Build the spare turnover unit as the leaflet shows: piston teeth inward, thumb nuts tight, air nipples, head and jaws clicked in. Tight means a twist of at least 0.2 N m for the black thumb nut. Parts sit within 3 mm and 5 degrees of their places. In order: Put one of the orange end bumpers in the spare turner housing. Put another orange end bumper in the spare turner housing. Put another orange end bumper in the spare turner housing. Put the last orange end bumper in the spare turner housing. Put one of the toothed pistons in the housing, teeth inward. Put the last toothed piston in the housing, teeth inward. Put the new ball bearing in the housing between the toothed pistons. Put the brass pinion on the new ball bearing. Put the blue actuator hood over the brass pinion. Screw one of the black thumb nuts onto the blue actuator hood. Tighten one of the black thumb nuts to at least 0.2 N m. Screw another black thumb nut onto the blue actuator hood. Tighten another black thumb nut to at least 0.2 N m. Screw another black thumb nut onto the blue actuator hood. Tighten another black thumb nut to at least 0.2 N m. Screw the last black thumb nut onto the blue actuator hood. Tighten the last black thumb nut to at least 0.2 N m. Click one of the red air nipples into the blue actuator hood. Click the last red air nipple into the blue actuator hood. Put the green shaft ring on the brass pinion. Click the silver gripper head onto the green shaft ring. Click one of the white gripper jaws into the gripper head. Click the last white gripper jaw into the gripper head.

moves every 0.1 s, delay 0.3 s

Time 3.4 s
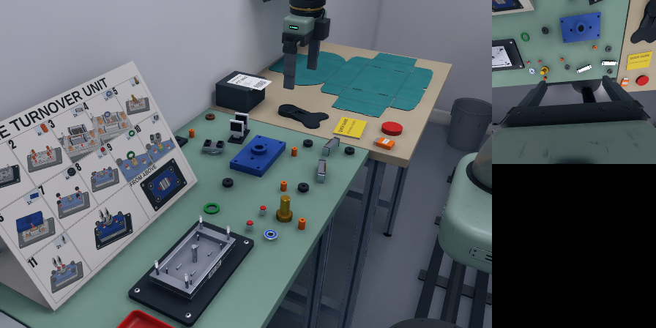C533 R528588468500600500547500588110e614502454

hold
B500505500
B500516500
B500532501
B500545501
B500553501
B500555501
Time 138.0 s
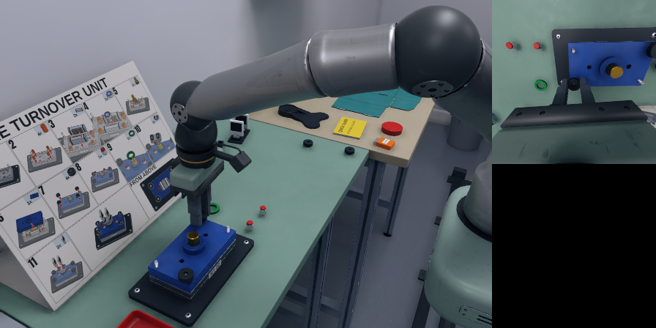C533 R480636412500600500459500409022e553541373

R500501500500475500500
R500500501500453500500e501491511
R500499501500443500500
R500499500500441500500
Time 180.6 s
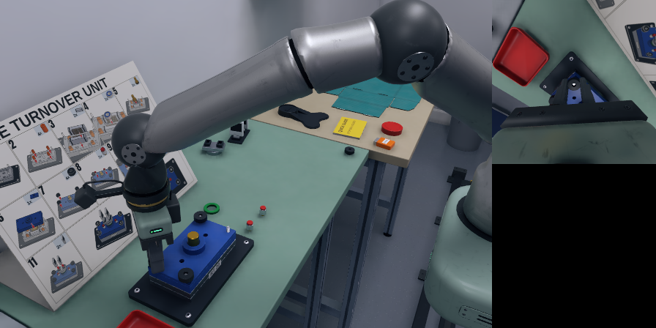C533 R464636383500600499473500596022e548542382

R501501500500554500500e502509484
R501501500500554500500
R501501500500555500500
R501501500500555500500
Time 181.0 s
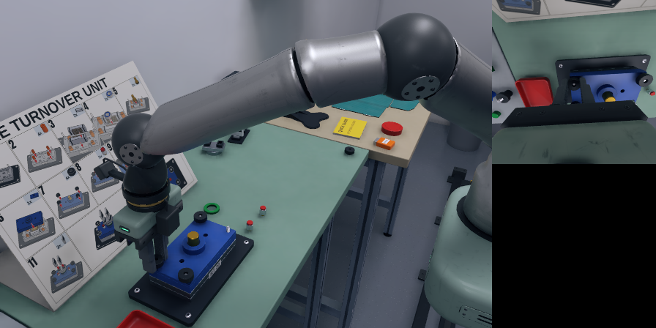C533 R464636383500600500554501584022e548544376

R501501500500555499500
R501501500500555499500e501512487
R501501500500555500500
R501501500500555500500
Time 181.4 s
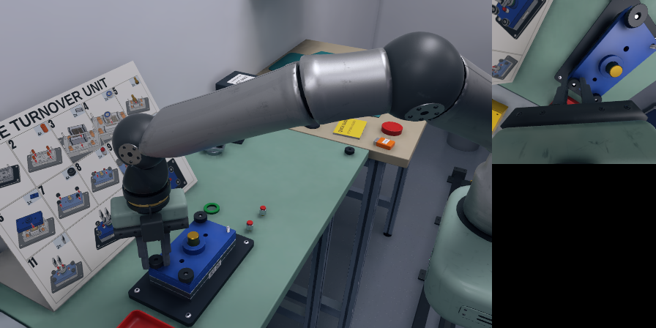C533 R464636383499600500599501517022e549548370

R500501500500555500500
R500501500500555500500e500512489
R500501500500554500500
R500501500500555500500
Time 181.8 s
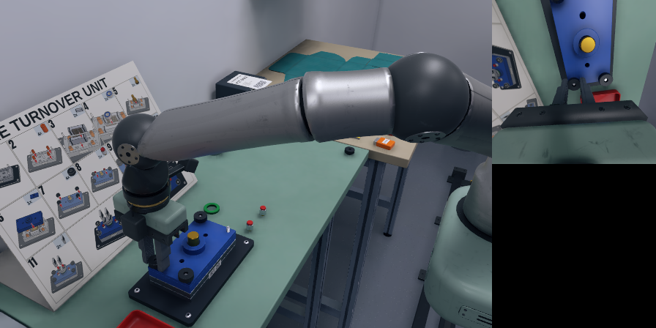C533 R464636383499600500584500446022e550552365

R500501500500551500500e500512492
R500501500500532500500
hold
hold
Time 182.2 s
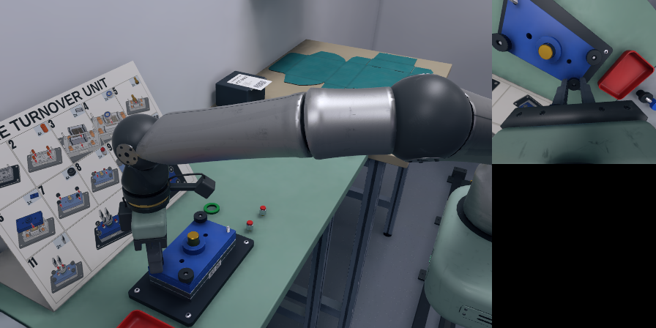C533 R464636383500600500506500400022e550557361

R500501500500500500500
R500501500500500500514
R500501500500500500513
hold
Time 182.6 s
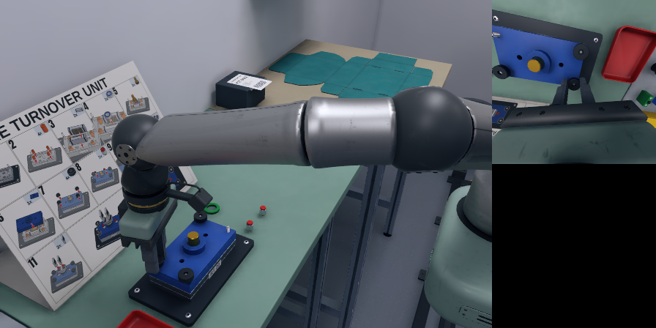C533 R464636383500600500478500402022e550559360

hold
R500499500500496500500
R500500500500475500500
R500500500500453500500
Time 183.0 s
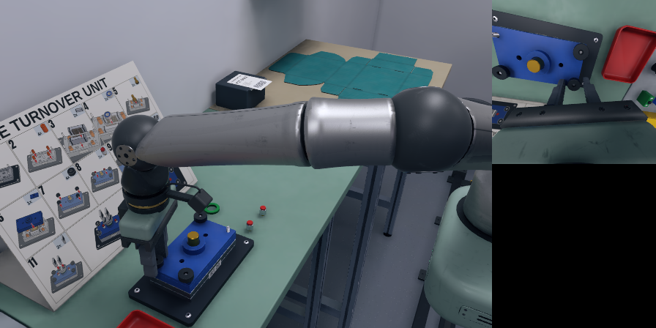C533 R464636383500600500478500402035e550559360

R500500501500443500500e498491508
R500499501500441500500
R500500500500441500500
R500500500500441500500
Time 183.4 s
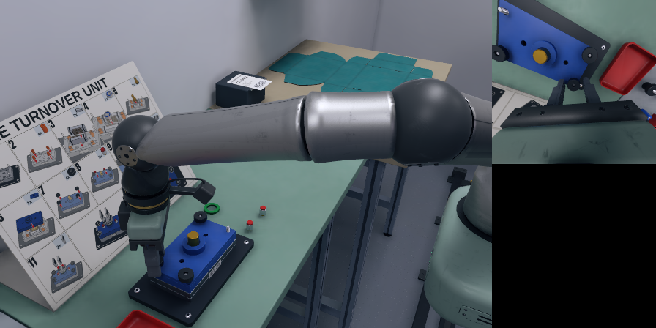C533 R464636382500600500515500401035e550557361

R500500500500441500500e499491510
R500500500500442500500
R500500500500442500500
R500499500500441500500
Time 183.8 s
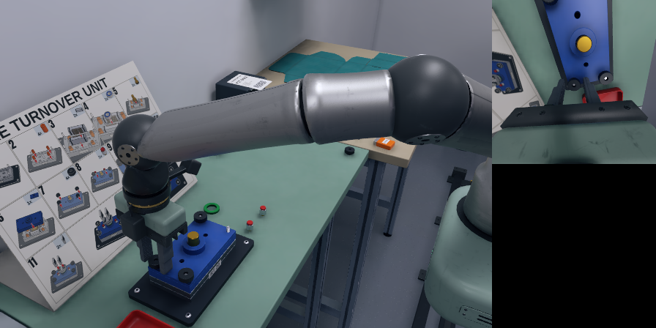C533 R464636383500600500587500450035e550552366

R500500500500441500500e498492511
R500500500500441500500
R500500500500441500500
R500499500500442500500
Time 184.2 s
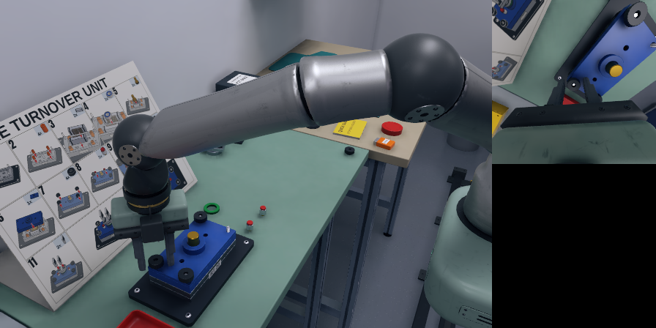C533 R464636383500600500593501536035e549547371

R500500500500442500500
R500500500500441500500e498495513
R500500500500441500500
R500500500500441500500
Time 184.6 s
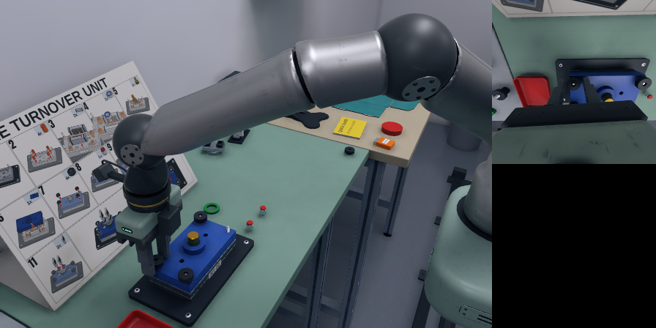C533 R464636383500600500530501595035e548544377

R500500500500441500500
R500500500500441500500
R500500500500441500500e498497512
R500499500500442500500
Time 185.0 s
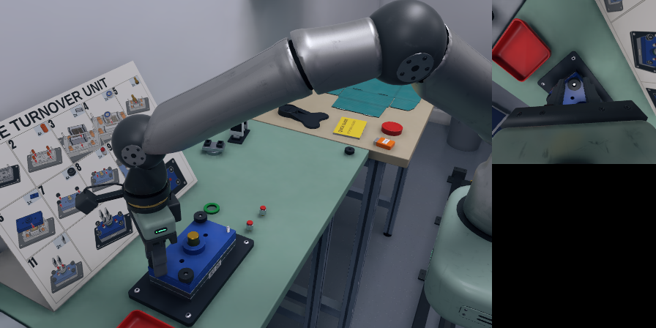C533 R464636382500600499454501589035e547541384

R500500499500442500500
R500500500500442500500
R500500500500441500500
R500500500500441500500e499499514
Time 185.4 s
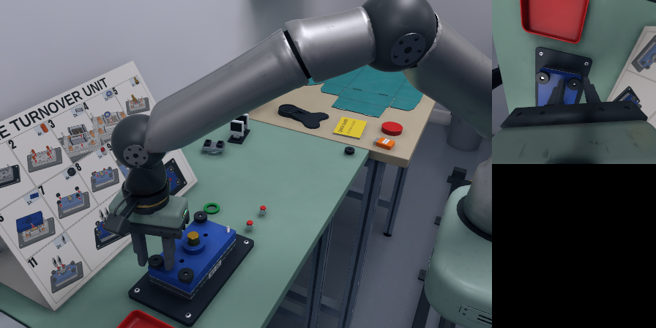C533 R464636383501600500400501508035e546540390

R500500501500441500500
R500500500500445500500
R500500500499466500500
R500501500499489500465
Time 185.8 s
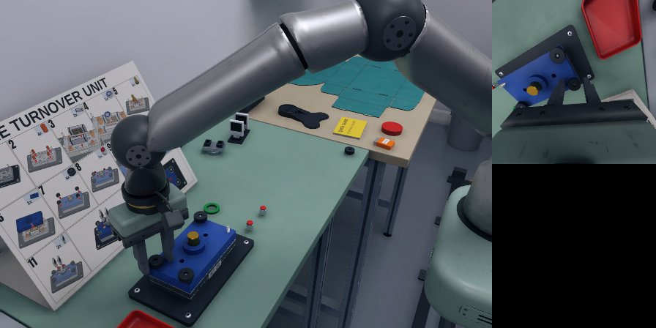C533 R464636383501600500424501435035e545539397

hold
hold
hold
R500500500500500500500
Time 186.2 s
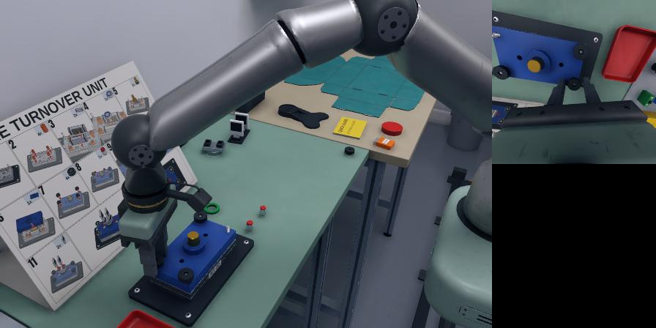C533 R464636383500600500478500403035e544539402

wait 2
R500500500500522500500
R500500500500545500500
R501500500500552500500e502500483
R501500500500552500500
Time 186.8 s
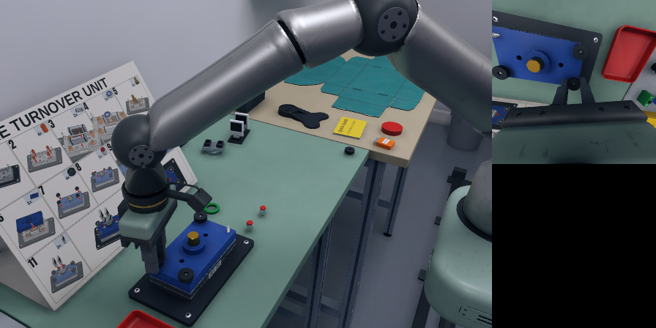C533 R464636383500600500473500404022e544539402

R501500500501553500500
R501500500501553500500
R501500500500552500500
R501500500500552500500e502503484
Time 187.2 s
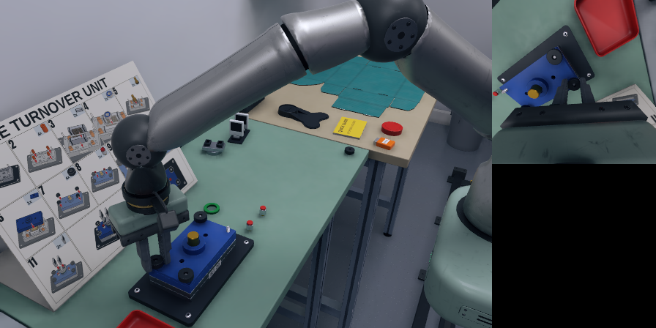C533 R464636383500600500413500451022e545539396

R501500500500553500500
R501500500500552499500
R501500500500552499500
R501500500500553499500e502505484
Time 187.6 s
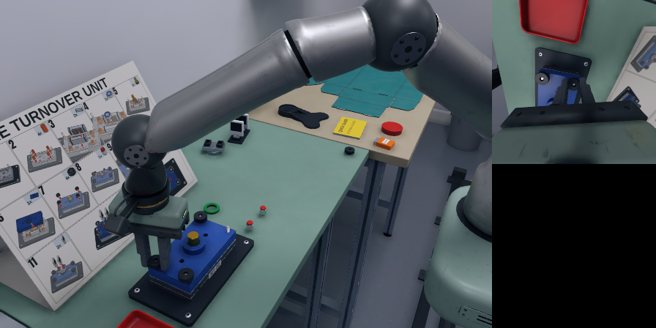C533 R464636383500600500404500528022e546540389

R501500500500553500500
R501500500500552500500
R501500500500552499500
R501500500500553499500
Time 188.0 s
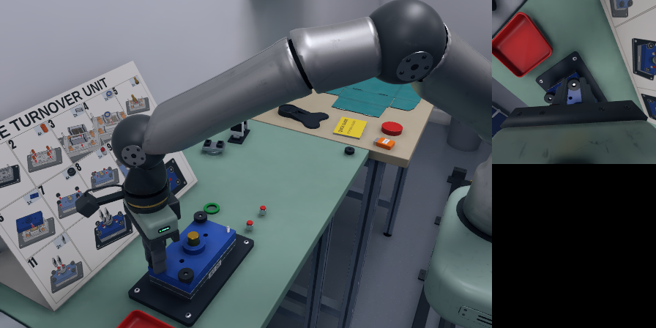C533 R464636383500600500454500589022e547541383

R501500500500553500500e502507485
R501500500500552500500
R501500500500552500500
R501500500500553500500
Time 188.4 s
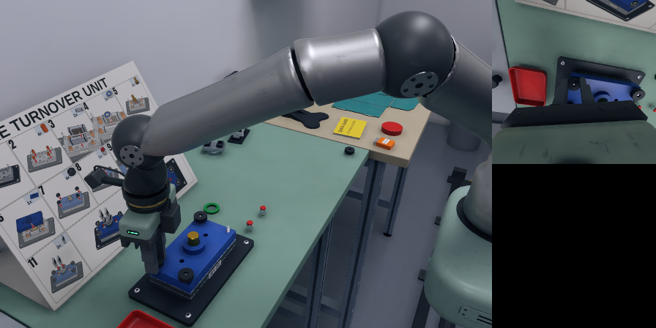C533 R464636383500600500532500595022e548544378

R501500500500553500500e501509487
R501500500500552500500
R501500500500552500500
R501500500500553500500
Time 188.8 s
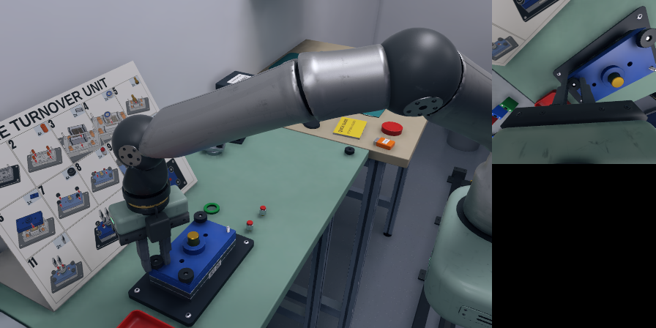C533 R464636383500600500586500552022e549547372

R501500500500553500500e501510488
R501500500500551500500
R500500500500546500500
R500500500500539500500
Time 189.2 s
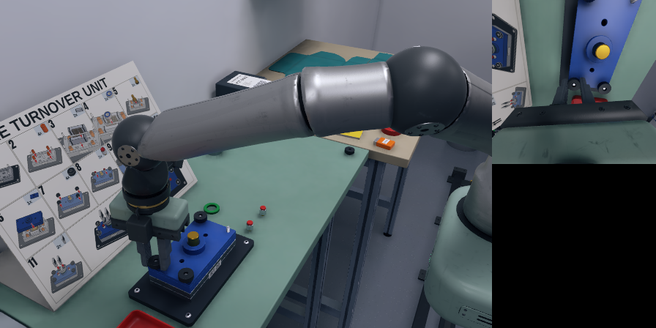C533 R464636383500600500597500475022e549551367

R500500500500532500500e500508493
R500500500500525500500
R500500500500515500500
hold
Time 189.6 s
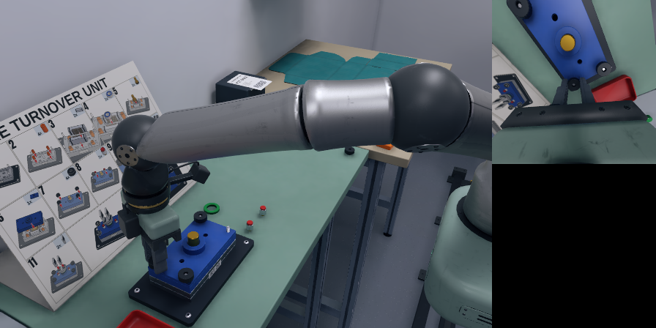C533 R464636383500600500554500416022e550554364

hold
R501500500500502500514
R501500500500502500513
hold
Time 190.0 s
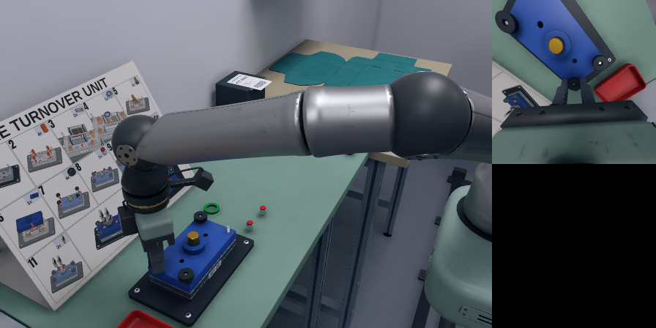C533 R464636383500600500540500408022e550556362

hold
hold
hold
R500492501
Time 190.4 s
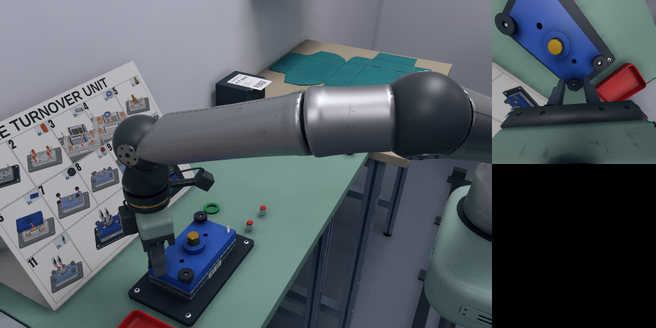C533 R464636383500600500538500408035e550556362

R502483503500498500500
R511475512500491500500
R522474523500483500509
R530483532500477500500
R534496538500474500500e516472508
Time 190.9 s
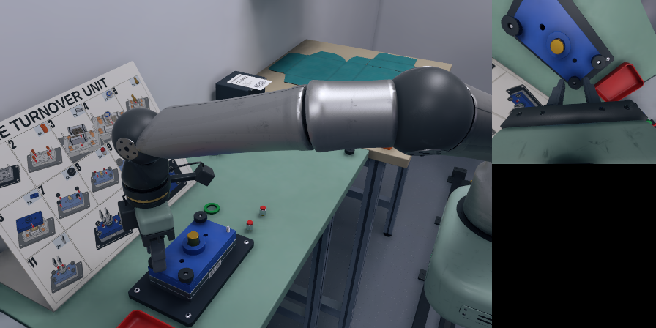C533 R465633383500600500539500408035e551554363

R536504539500472500500
R537506539501472500500
R537506540501472499500
R537506540500471499500
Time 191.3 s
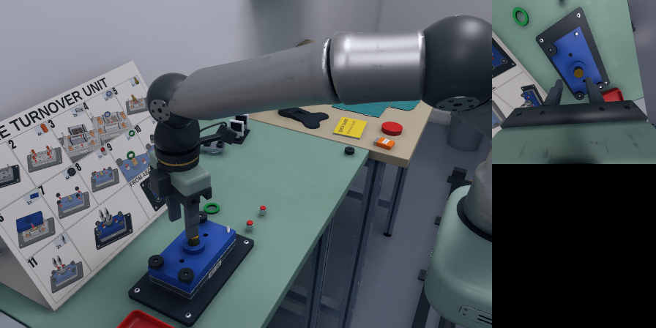C533 R477626396499600500566500425044e558540366

R537506540500471499500
R537507539500472500500e509480524
R537507539500472500500
R537506539501472500500
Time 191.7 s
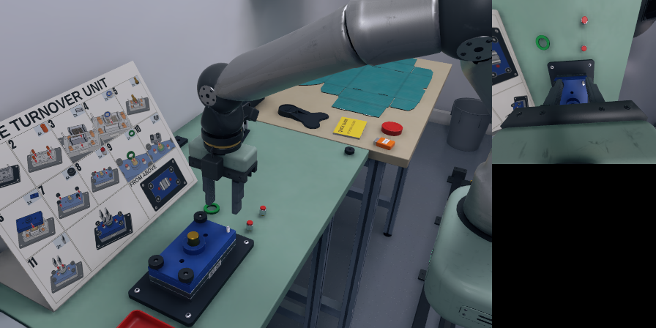C533 R493629414499600500592500460044e563528375

R537506540501472500500
R536506539500471499500
R536506539500471499500
R537506539500472500500
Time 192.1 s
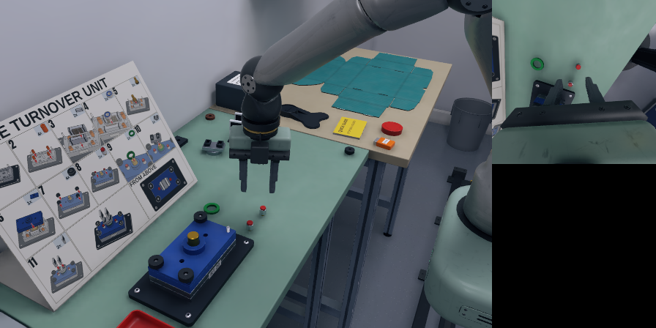C533 R509632432499600500600501502044e567519387

R537506540500472500500e507492531
R537507540500472499500
R536507539501472499500
R537506540501471500500
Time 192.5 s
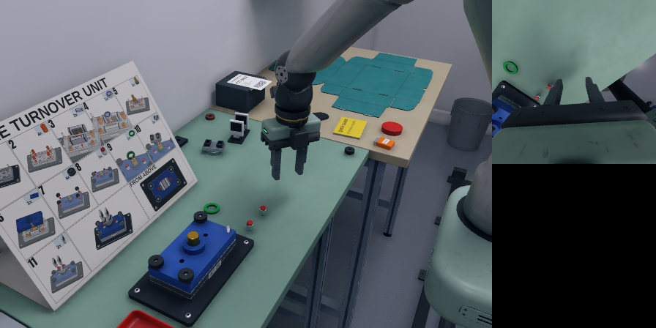C533 R523634447500600500592501539044e571513403

R537506540500471500500
R537507540500472500500
R537507539500472500500
R537506539500472500500
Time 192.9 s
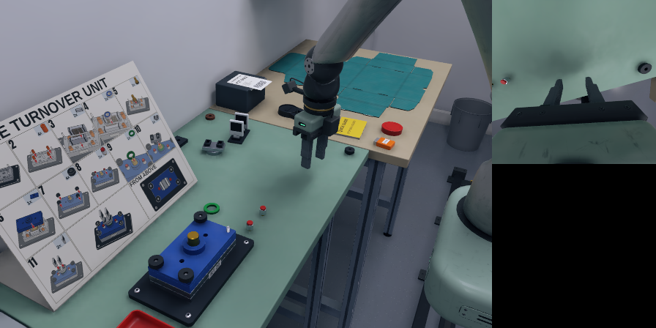C533 R541637467500600500563500578044e574511417

R533506536500474500500e507504529
R530506532501477500500
R521505523501483500500
R513504514500489500500
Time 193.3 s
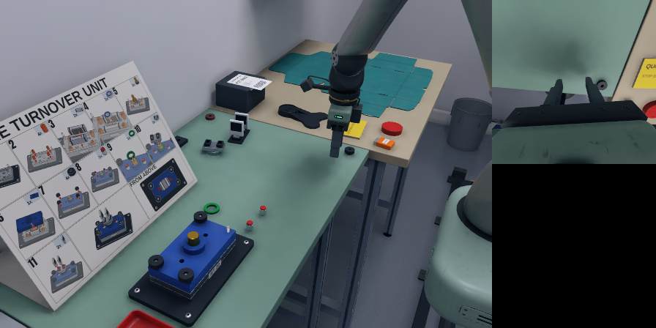C533 R557640485500600499525501597044e578511433

R506502506
hold
hold
hold
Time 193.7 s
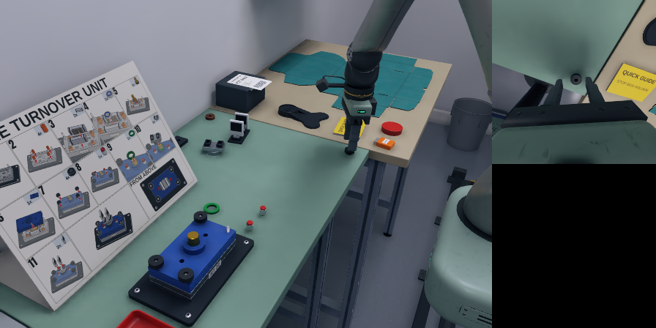C533 R566643495500600499498501600044e581513442

hold
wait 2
R499507501
R499514501
R500516500
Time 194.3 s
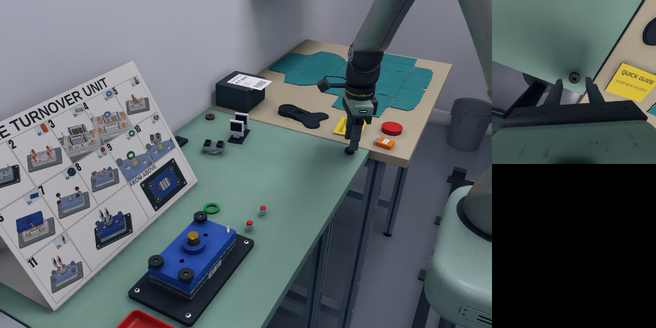C533 R567643496500600499497501600044e581513442

R500513499
R500507500
hold
hold
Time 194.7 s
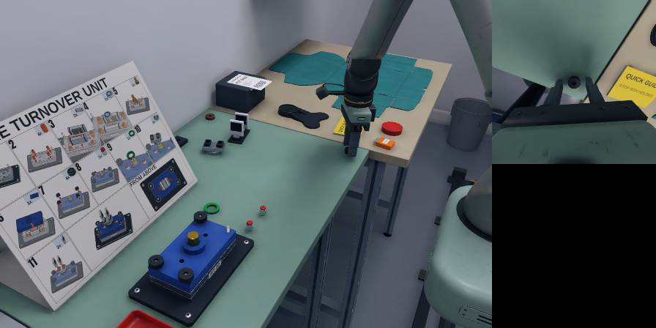C533 R567648496500600499498501600044e579515445

R500500500500499500460
R500500500500499500460
R500500500500500500476
hold
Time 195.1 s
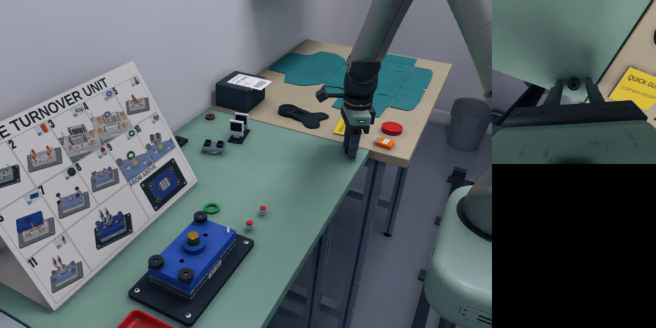C533 R567649496500600499497501600039e578516447

hold
hold
R499492498500498500500
R496484495500495500500
R486480483500483500500
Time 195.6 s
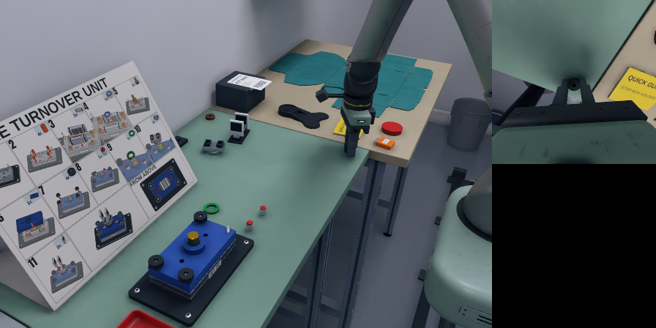C533 R567649496500600499497501600022e578516447

R476481471500471499500
R470485463501463499500
R467491461500459500500
R466494460499458500500
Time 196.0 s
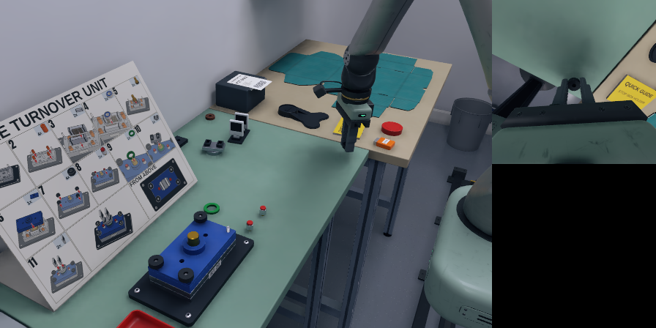C533 R562643491500600499478500598022e581512442

R466495459500458500500e500496483
R466494459500458501500e499497484
R466494459499458500500
R466494460499458500500
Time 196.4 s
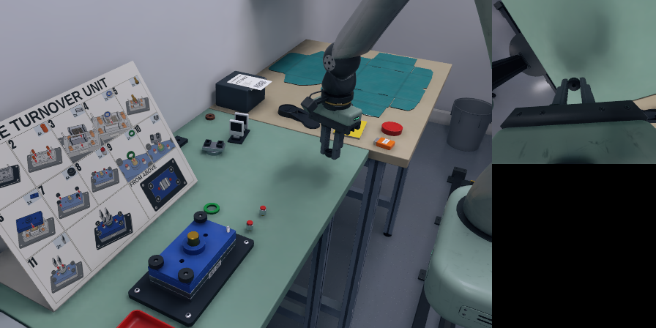C533 R548639473501600500426501567022e584508432

R465495459500457501500
R465495459500458501500
R466495459500459500500
R466494459500458500500
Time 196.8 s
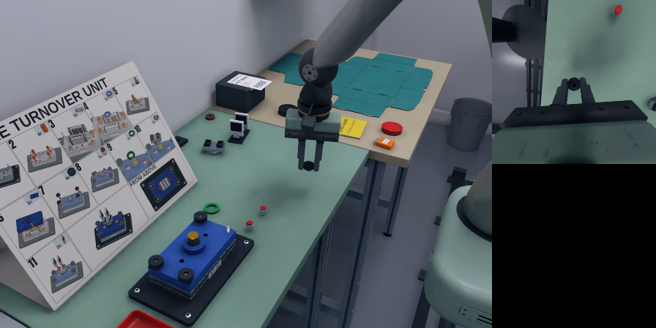C533 R534636455500600500400500508022e583507426

R466494459499458500500
R466495460499458500500e486507493
R466495459500458500500
R466495458500458501500
